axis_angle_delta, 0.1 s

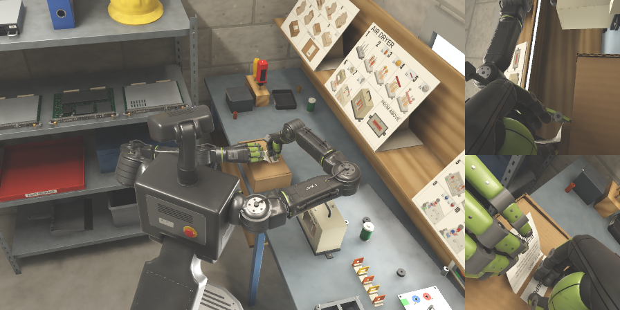R 504 -135 938, -5 -6 -100, 67 73 -8, 16, tips 15 31 124, 21 62 125, 4 62 125, -13 63 122, -27 65 109. L 449 -85 959, 78 -52 -36, 27 79 -55, 24, tips 15 -26 125, 21 -65 125, 4 -65 125, -12 -66 122, -27 -68 110. Base. Camera -787 -448 2121, 69 26 -67, 39 -92 4

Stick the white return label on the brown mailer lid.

right position: -0.1 -0.1 -0.4; rotation: -0.51 0.85 -0.09 0.6; gripper: 1.8; thumb: 0.0 0.0 0.0; index: 0.0 0.4 0.1; middle: 0.0 0.1 0.1; ring: 0.0 0.1 0.0; little: 0.0 0.0 0.0
left position: 0.0 0.0 0.0; gripper: 2.3; thumb: 0.0 -0.2 0.0; index: 0.0 0.0 0.0; middle: -0.1 -0.1 0.0; ring: 0.0 0.0 0.0; little: 0.0 0.0 0.0
